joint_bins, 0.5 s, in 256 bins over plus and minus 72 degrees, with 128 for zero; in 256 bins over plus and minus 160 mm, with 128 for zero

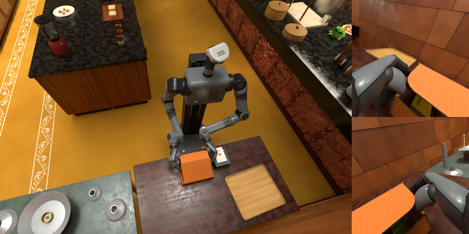R joints -26 11 -14 115 -25 -20 95, 508 -233 118, 67 52 -52, 67 -73 14, 6, tips 18 36 124, 25 64 128, 6 54 125, -14 43 56. L joints 20 23 -77 98 -46 -86 163, 491 -20 109, 75 -40 -52, -54 -83 -15, 6, tips 18 -37 123, 25 -64 127, 6 -55 125, -14 -42 57. Torso joints 728. Base. Camera 882 -341 1419, -52 9 -85, 13 99 2

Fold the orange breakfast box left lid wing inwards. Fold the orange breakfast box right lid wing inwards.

127 130 129 129 130 128 128 47 128 119 129 128 138 128 128 135 129 128 127 130 125 128 130 128 126 130 127 0 127 130 128 128 127 128 128 127 129 128 128 128 129 128 128 128
